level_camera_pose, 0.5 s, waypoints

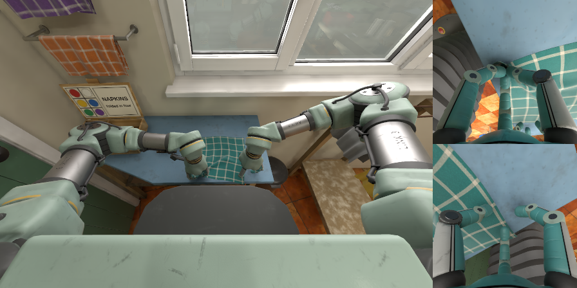R 137 605 282, 0 100 0, 35 0 -94, 40, tips 0 -31 144, 23 13 143, -23 13 143. L -81 605 263, 0 100 0, -26 0 96, 1, tips 0 11 144, 7 -2 144, -7 -3 144. Base. Head 0 54. Camera 619, 0 82 58, 100 0 0
R534651321500600500535500406040t500500500i500500500m500500500 L480651316500600500474500596001t500500500i500500500m500500500 B500500500 E500500

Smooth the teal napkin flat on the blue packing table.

R534651320500600500535500406070t500489502i514508504m487508504 L480651316500600500474500596000t500489494i484507490m514508490
